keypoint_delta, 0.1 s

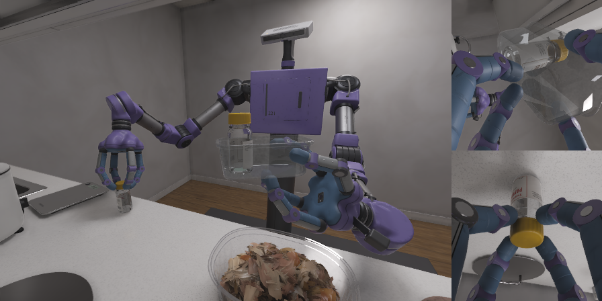R -349 278 637, 4 94 -34, 77 -25 -59, 36, tips 0 -28 179, 28 0 179, 0 28 178, -28 0 178. L 86 135 357, -86 -50 -7, 41 -61 -68, 67, tips 0 67 179, 19 0 173, 0 -20 174, -62 -3 179. Camera 380, 0 25 97, 100 1 0

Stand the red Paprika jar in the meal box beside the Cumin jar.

R513472485511496490488504508t500504499i494500498m500496498r504500498 L500500500494508511507490490t500490499i501500500m499502499r514509498
